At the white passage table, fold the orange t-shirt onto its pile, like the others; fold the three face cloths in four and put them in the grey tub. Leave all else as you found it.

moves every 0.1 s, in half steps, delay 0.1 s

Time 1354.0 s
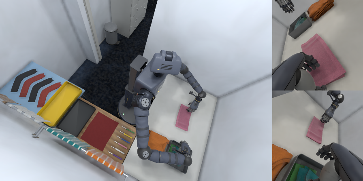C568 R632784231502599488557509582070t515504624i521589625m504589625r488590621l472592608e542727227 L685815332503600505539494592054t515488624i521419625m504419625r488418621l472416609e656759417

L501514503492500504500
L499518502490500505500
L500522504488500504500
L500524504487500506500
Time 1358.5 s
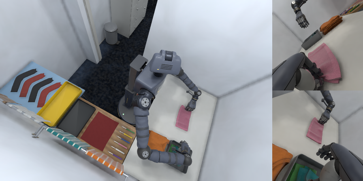C568 R631784231502599488557509582070t515504624i521589625m504589625r488590621l472592608e542727227 L683824328486593465537537585000t515469623i521454624m505454625r488453622l472451609e647768414

L494498498
L496488499i496524486
L497480497502500501500t506457477
L496474494507500498500
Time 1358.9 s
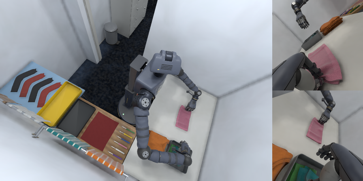C568 R631784231502599488557509582070t515504624i521589625m504589625r488590621l472592608e542727227 L683822327485593466537537585000t515469623i521454624m505454625r488453622l472451609e647768415

L496472492515500495500
L496472488520500492500
L495470485521500491500
L495472485516500491500
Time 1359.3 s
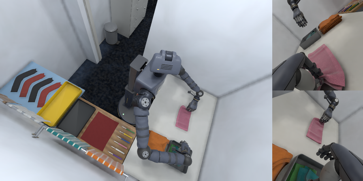C568 R631784231502599488557509582070t515504624i521589625m504589625r488590621l472592608e542727227 L682816325490597477538525589000t515469623i521454624m505454625r488453622l472451609e649765417

L496476488513500494500
L495482490510500495500
L498486493508500496500
L499494497
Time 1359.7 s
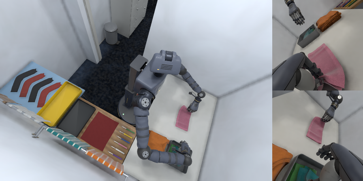C568 R631784231502599488557509582070t515504624i521589625m504589625r488590621l472592608e542727227 L681811323494599486539515591000t515469623i521454624m505454625r488453622l472451609e653762416

hold
hold
hold
hold
L498494495503500499500
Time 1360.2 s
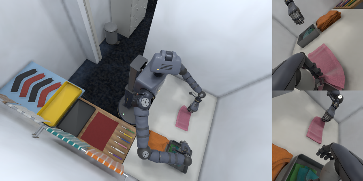C568 R631784231502599488557509582070t515504624i521589625m504589625r488590621l472592608e542727227 L681811323494599487539514591000t515469623i521454624m505454625r488453622l472451609e653762416

L496488488505500498500
L492482480510500497500
L488480474513500494500
L485478467515500493500
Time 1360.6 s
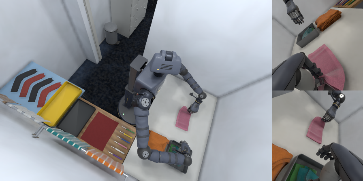C568 R631784231502599488557509582070t515504624i521589625m504589625r488590621l472592608e542727227 L680808320496600492539508592000t515469623i521454624m505454625r488453622l472451609e655761413

L485478460515500493500
L482482455515500493500
L481486454515500493500
L480488456515500495500
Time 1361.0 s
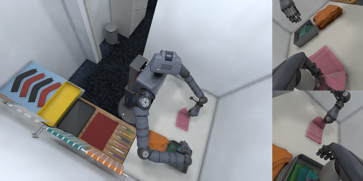C568 R631784231502599488557509582070t515504624i521589625m504589625r488590621l472592608e542727227 L676804312502600504539495592000t515469623i521454624m505454625r488453622l472451609e658759405

L480492456513500494500
L481496454513500494500
L481500454513500494500
L482508455513500494500
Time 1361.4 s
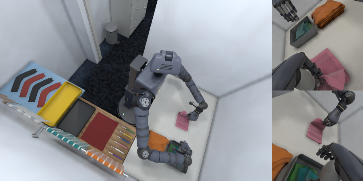C568 R631784231502599488557509582070t515504624i521589625m504589625r488590621l472592608e542727227 L672802302506599515539484591000t515469623i521454624m505454625r488453622l472451609e659757392

L482516457513500494500
L481520459513500494500
L483522460513500494500
L482524461513500494500
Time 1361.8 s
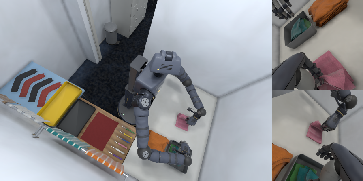C568 R631784231502599488557509582070t515504624i521589625m504589625r488590621l472592608e542727227 L669806293510596525538473589000t515469623i521454624m505454625r488453622l472451609e658756379

L484524462513500494500
L486526467511500493500
L488524474509500493500
L492520482508500495500
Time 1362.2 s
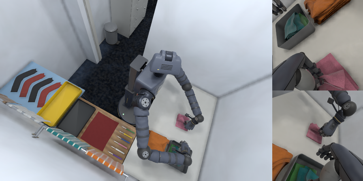C568 R631784231502599488557509582070t515504624i521589625m504589625r488590621l472592608e542727227 L666812286514593534536463586000t515469623i521454624m505454625r488453622l472451609e654754366

L496514488505500498500
L498506495503500499500
hold
hold
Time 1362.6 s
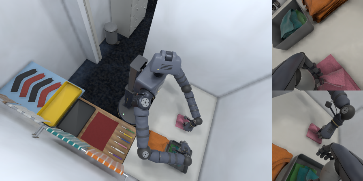C568 R631784231502599488557509582070t515504624i521589625m504589625r488590621l472592608e542727227 L665814283516591537536459584000t515469623i521454624m505454625r488453622l472451609e651752361

hold
hold
L501500498503500499500
L500500496
L498498495505500498500
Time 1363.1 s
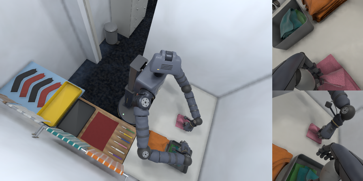C568 R631784231502599488557509582070t515504624i521589625m504589625r488590621l472592608e542727227 L665814283516591538536458584000t515469623i521454624m505454625r488453622l472451609e651752360

L496498494510502495500
L495498492513502494500e495476468
L495498490513500494500e495472466
L497498490510500495500e492476469
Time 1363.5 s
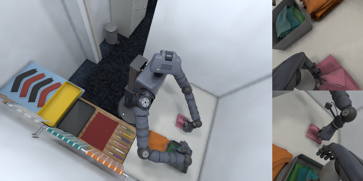C568 R631784231502599488557509582070t515504624i521589625m504589625r488590621l472592608e542727227 L664814282520587545535451580000t515469623i521454624m505454625r488453622l472451609e650749355

L496498494510500497500e491480473
L497498497508500496500
L499498497505500498500
L499500497503500499500
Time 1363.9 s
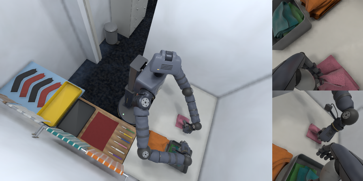C568 R631784231502599488557509582070t515504624i521589625m504589625r488590621l472592608e542727227 L664813281522584551533445577000t515469623i521454624m505454625r488453622l472451609e648745349

hold
hold
hold
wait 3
Lt505461481i497519490m500508495r499497501l499497501e506492500
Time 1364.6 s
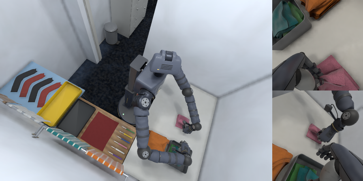C568 R631784231502599488557509582070t515504624i521589625m504589625r488590621l472592608e542727227 L664813280522583551533444576000t515469623i521454624m505454625r488453622l472451609e647744348

L500498500t502481493i500496500m499491500r499489501l497487502
L502496501t500508500i500474502m498475501r499472501l498474501
L499498502t500520501i500470501m499472501r500472501l501473500e508492501
L499496502t500526502i499470499m499478500r501483499e510488502
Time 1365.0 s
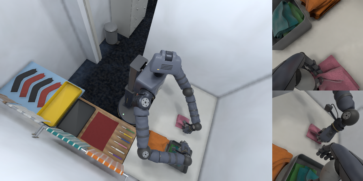C568 R631784231502599488557509582070t515504624i521589625m504589625r488590621l472592608e542727227 L664813280522583551533444576016t515469623i521439626m505437626r486434623l469431611e648743348

L500494500t500515501i500485499m499486499r501490498l502490498e506490500
Lt500504500l502495498e504492500
L500496500i500501500m500497500r500496499l501497499
L498494499t500499500i500501500r500498500
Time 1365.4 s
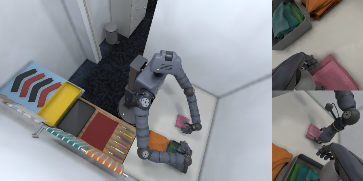C568 R631784231502599488557509582070t515504624i521589625m504589625r488590621l472592608e542727227 L664812280522583551533444576056t515489624i521418625m504418625r487419621l472417609e650741348

L499494497e505488498
L499496497e506484496
L499496497e504488495
L498494495
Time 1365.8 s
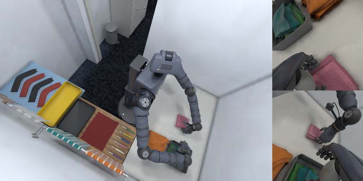C568 R631784231502599488557509582070t515504624i521589625m504589625r488590621l472592608e542727227 L663811280522583551533444576055t515488624i521419625m504418625r487418622l472416609e651738348

L496492492
L493492489
L493490489
L492486488
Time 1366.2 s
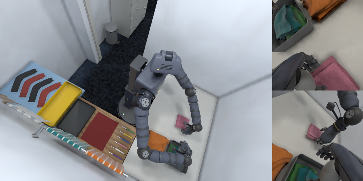C568 R631784231502599488557509582070t515504624i521589625m504589625r488590621l472592608e542727227 L662809278522583551533444576055t515488624i521419625m504418625r487418622l472416609e650737346

L492484486
L494482487
L495478490
L496476494
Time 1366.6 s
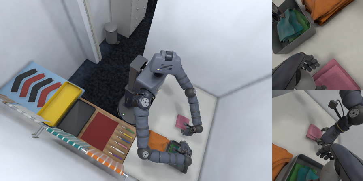C568 R631784231502599488557509582070t515504624i521589625m504589625r488590621l472592608e542727227 L661806275522583551533444576055t515488624i521419625m504418625r487418622l472416609e649735344

L497476497e509484499
L500484500
hold
L500500500
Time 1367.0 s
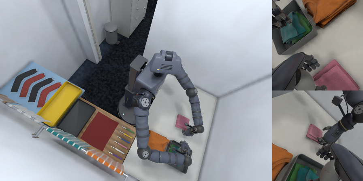C568 R631784231502599488557509582070t515504624i521589625m504589625r488590621l472592608e542727227 L660802274522583551533444576055t515488624i521419625m504418625r487418622l472416609e650733343

hold
Rt500506500i500496500m500496500r500495500l500496501 L500498500
Ri500495500m500495500r500494500l500495501 L502490505496500500500
R501500503t500505500i500495500m500495500l500495500 L508480512490498503500e537494533
R505500508503498499500t500505500m500499500 L516468521485498507500e553492554
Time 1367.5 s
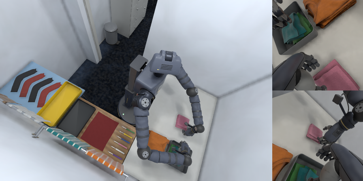C568 R631784231502599488557508582061t515509624i521585625m504585625r488585621l473587609e542727227 L661800275522584549533446578055t515488624i521419625m504418625r487418622l472416609e651733345

R512502515t500514500i500494500m500497500l500499500 L521458529481498510500
R516506521504498501500t500504500i500497500m500498500 L531448537477498511500
R519508528504496500500t500496500i500501500m500499500 L540442542474498512500
R524510534507494498500i500502500 L545442546474496512500
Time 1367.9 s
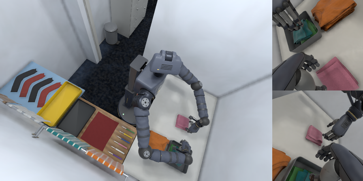C568 R634785234502600491556506583049t515517624i521581625m504583625r488584621l473585609e544728228 L666790281515592535535462585055t515488624i521419625m504418625r487418622l472416609e664731359

R528514540509494499500 L545444546477496511500
R534520547510494497500 L550450544478494509500
R538524552510494497500 L555454542480494508500
R539530557511492498500 L556458540482494508500e518490562
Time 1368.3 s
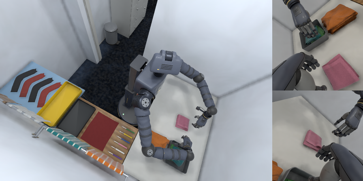C568 R641789244505600498552500586057t515511624i521582625m504583625r488584621l473585609e551732230 L677779290507598518534481592055t515488624i521419625m504418625r487418622l472416609e672731379

R540532559511492498500 L554460537482494508500
R540534559510494497500e542522524 L554462533483494506500
R540536559510494497500e543522527 L551466529481494506500
R537540556512492496500 L548468526478494507500
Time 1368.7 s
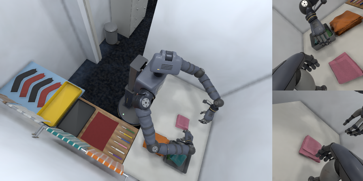C568 R650796258506600506547492588057t515511624i521582625m504583625r488584621l473585609e560737236 L688770298502600504530496595055t515488624i521419625m504418625r487418622l472416609e675729392

R535544556512492496500 L545472523478494507500
R534548553510494495500 L544474519478494507500
R533550550510494495500 L541476515478492507500
R528546545510492497500 L534482511481492506500
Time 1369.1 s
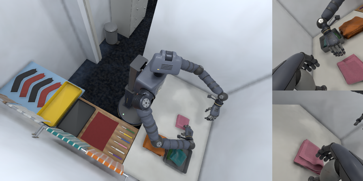C568 R658806270508598515542483589057t515511624i521582625m504583625r488584621l473585609e570744244 L698764302496599486525514596055t515488624i521419625m504418625r487418622l472416609e675731400

R523542536508494496500 L527488508482494504500
R516534527506496496500 L518494502486496503500
R508524518505496498500 L511496500490498503500
R504512508 L505496498
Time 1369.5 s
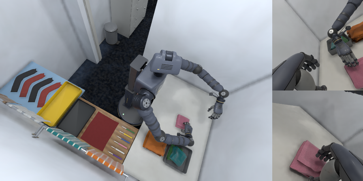C568 R662815278509597522537476590057t515511624i521582625m504583625r488584621l473585609e578750253 L704761303494596474521527594055t515488624i521419625m504418625r487418622l472416609e674733403

R502504501
hold
hold
R500500500
R500504500
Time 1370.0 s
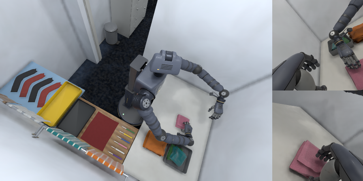C568 R663816279509597522536476590057t515511624i521582625m504583625r488584621l473585609e580750255 L704761302494596473521528594055t515488624i521419625m504418625r487418622l472416609e674733403

R500508500
R497512501
R497514501
R499516502
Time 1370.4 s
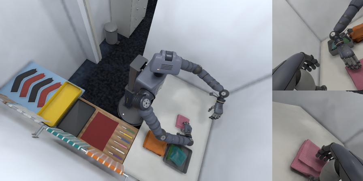C568 R662818279509597522537476590057t515511624i521582625m504583625r488584621l473585609e580751256 L704761302494596473521528594055t515488624i521419625m504418625r487418622l472416609e674733403

R499516502
R499516502502500501500
R500514500
R499512502
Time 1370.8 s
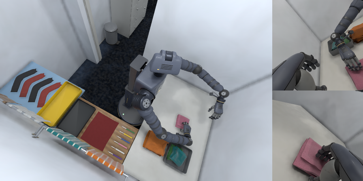C568 R662822279509597523537475590057t515511624i521582625m504583625r488584621l473585609e581752258 L704761302494596473521528594055t515488624i521419625m504418625r487418622l472416609e674733403

R499508502501500498500
R500506500
hold
Rt499500500
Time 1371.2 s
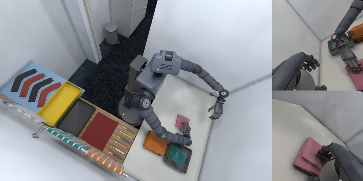C568 R663823279510597523536475590057t516511624i521582625m504583625r488584621l473585609e582752260 L704761302494596473521528594055t515488624i521419625m504418625r487418622l472416609e674733403

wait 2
R499504502503500499500t499505500i500495500m500495500r500495500l500495500
R500504504505500498500
R502504505505500498500i500495500m500495500r500495500l500496500
R502504507507500498500t500505500i500495500m500495500r500495500l500496500
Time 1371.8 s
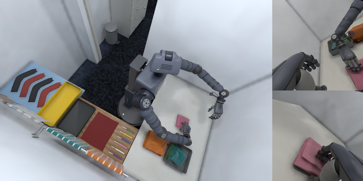C568 R663823279510596525536473589051t515513624i521579625m504579625r488580621l473581609e582752260 L704761302494596473521528594055t515488624i521419625m504418625r487418622l472416609e674733403

R502504507508500496500i500495500m500495500r500495500l500496500
R502504507508500496500t500504500i500495500m500495500r500495500l500496500
R500504506510500497500t500504500i500495500m500495500r500495500l500496500
R500506506510500497500i500495500m500495500r500495500l500496500
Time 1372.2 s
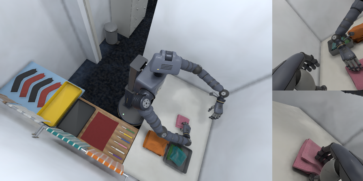C568 R663823281512595529536469588041t515517624i521573625m504574625r488574621l473576609e583753262 L704761302494596473521528594055t515488624i521419625m504418625r487418622l472416609e674733403

R502506505510500495500t500504501i500495500m500495500r500495500l500496500
R502506505510500495500i500494500m500494500r500496500l500496500
R502506505513500494500t500503501i500494500m500494500r500496500l500496500
R501506509515500495500t500504500i500494500m500494500r500496500l500495500
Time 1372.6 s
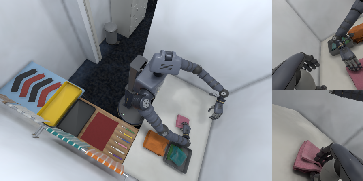C568 R664823281515592535535462585030t515523624i521567626m504568626r488568621l473571609e586752265 L704761302494596473521528594055t515488624i521419625m504418625r487418622l472416609e674733403

R501506509510500497500t500505500i500494500m500494500r500496500l500495500
R501506509t500504500i500494500m500494500r500496500l500495500
R501504509t500504500i500493499m500494499r500496500l500495500
R499504508t500504500i500492499m500493499r500496500l500495500
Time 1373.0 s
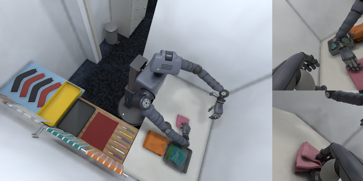C568 R664823283517589541534455583018t515528624i521561626m504561626r488563621l473565609e592750270 L704761303494596473521528594055t515488624i521419625m504418625r487418622l472416609e674733403

R500504506t500505500i500493499m500494499r500496500l500495500
Rt500501500i500493499m500494499r500495500l500495500
Ri500494499m500493499r500495500l500495500
R499504504i500497499m500493499r500495500l500495500
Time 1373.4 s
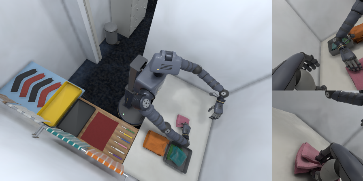C568 R665823283517589542534455583014t515528625i521557626m504557626r488558622l473559609e591751270 L704761302494596473521528594055t515488624i521419625m504418625r487418622l472416609e674733403

Rm500492499r500495500l500494500
Rt500505499i500497499m500496498r500494500l500494500
Rt501522494i499487496m501493496r500493500l500495500
Rt504538485i498478491m501488493
